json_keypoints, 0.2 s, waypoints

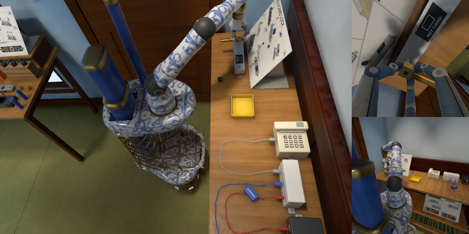R 466 400 100, 1 1 -100, -100 0 -1, 25, tips 0 -27 146, 14 9 146, -14 9 146. Base. Camera 362 -739 1097, -18 52 -84, 98 8 -16
{"arm": {"points": [464.8, 398.7, 219.7, 488.0, 399.9, 99.9, 443.5, 400.1, 99.6], "thumb": [0.0, -27.5, 145.9], "index": [14.2, 8.5, 145.7], "middle": [-14.3, 8.8, 145.5]}, "base": [0.0, 0.0, 0.000]}

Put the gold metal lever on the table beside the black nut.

{"arm": {"points": [465.5, 398.4, 225.7, 481.3, 399.5, 105.8, 451.7, 399.7, 105.6], "thumb": [0.0, -6.3, 136.4], "index": [-10.5, -6.1, 128.5], "middle": [10.0, -5.9, 128.5]}, "base": [0.0, 0.1, 0.000]}
